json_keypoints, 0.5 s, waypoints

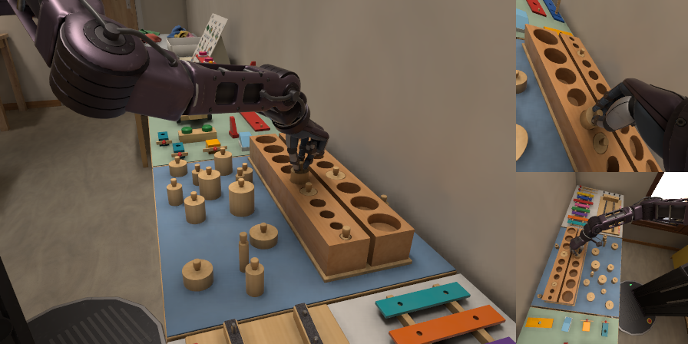R 418 -422 104, 3 5 -100, 100 0 3, 4, tips 12 28 104, 20 45 106, 5 46 105, -9 36 48, -18 35 43. Base. Camera -116 -827 423, 64 62 -45, 70 -72 -1
{"arm": {"points": [413.6, -427.9, 224.1, 405.6, -421.9, 104.0, 429.8, -422.0, 104.8], "thumb": [12.2, 28.5, 104.5], "index": [20.3, 44.9, 106.0], "middle": [5.5, 45.6, 105.1], "ring": [-8.8, 35.6, 47.8], "little": [-18.2, 34.9, 43.0]}, "base": [0.0, 0.0, 0.000]}

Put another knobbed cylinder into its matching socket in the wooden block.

{"arm": {"points": [413.4, -427.7, 211.8, 407.4, -421.8, 91.7, 427.4, -421.8, 92.4], "thumb": [14.0, 39.1, 101.4], "index": [19.0, 37.7, 103.9], "middle": [5.2, 41.7, 103.3], "ring": [-9.0, 35.8, 47.7], "little": [-17.9, 34.9, 42.8]}, "base": [-0.1, -0.1, 0.000]}
